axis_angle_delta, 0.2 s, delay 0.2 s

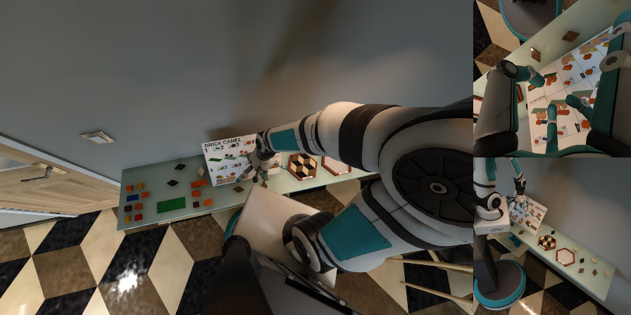R 279 220 243, 0 0 -100, 78 63 1, 48, tips 0 -32 132, 113 -36 129, 19 26 132, -18 26 132, -113 -36 129. Base. Camera -4 212 937, 38 16 -91, 40 -92 0

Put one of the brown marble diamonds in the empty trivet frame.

position: 0.5 0.4 -0.8; rotation: -0.05 0.64 0.76 0.1; gripper: 4.8; thumb: 0.0 0.0 0.0; index: -0.1 0.0 0.0; middle: 0.0 0.0 0.0; ring: 0.0 0.0 0.0; little: 0.1 0.0 0.0
